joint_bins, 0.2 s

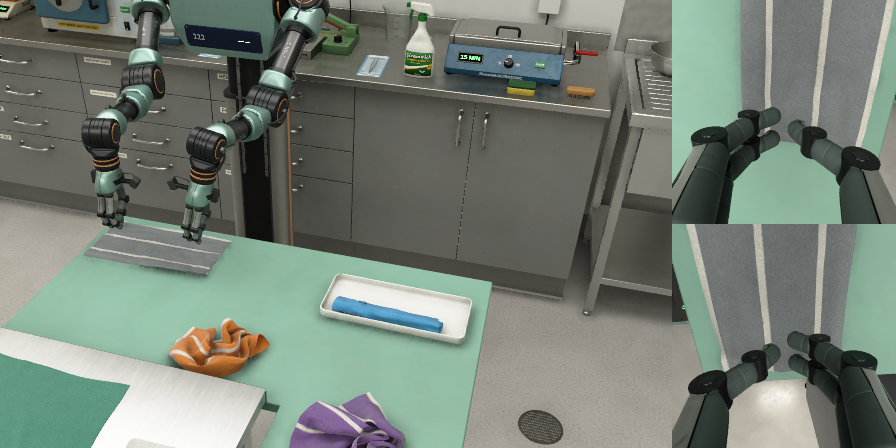R joints 48 -15 48 -8 -93 10, 649 -81 916, 5 3 -100, 100 1 5, 6, tips 0 -12 145, 12 11 147, -12 11 147. L joints 44 -8 58 2 -93 4, 663 140 924, 14 -15 -98, -99 0 -14, 6, tips 0 12 145, 12 -11 147, -12 -11 147. Torso joints 780. Base. Camera 1936 836 1884, -81 -22 -55, -27 96 1

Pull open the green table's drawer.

130 127 123 127 130 129 13 128 128 128 128 128 128 128 128 128 129 130 126 130 129 127 13 128 128 128 128 128 128 128 128 128 128 128 128 128
